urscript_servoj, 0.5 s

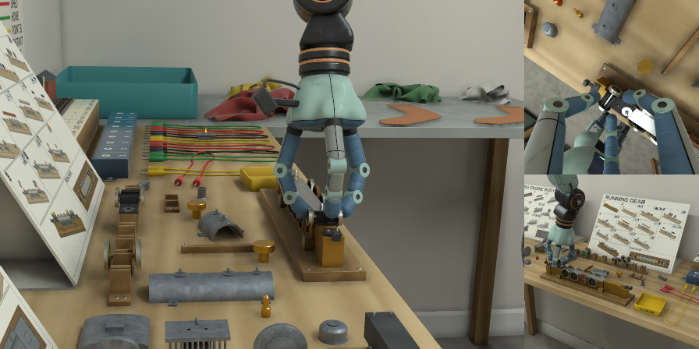R joints -21 19 119 23 35 78, 354 217 71, -7 27 -96, 23 -93 -28, 38, tips 0 -27 146, 23 13 147, -23 13 147. Torso joints 272. Base. Camera 340 1053 304, 10 -97 -23, -99 -11 3
servoj([-0.3694, 0.3235, 2.0836, 0.4053, 0.6115, 1.3616])
rq_move(187)
set_thumb([0.000, -0.027, 0.146])
set_index([0.023, 0.013, 0.147])
set_middle([-0.023, 0.013, 0.147])
set_torso([0.272])
set_base([0.000, 0.000, 0.0000])

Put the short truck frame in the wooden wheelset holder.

servoj([-0.3687, 0.3406, 2.0877, 0.4178, 0.5911, 1.3456])
rq_move(189)
set_thumb([0.000, -0.025, 0.147])
set_index([0.022, 0.013, 0.147])
set_middle([-0.022, 0.012, 0.147])
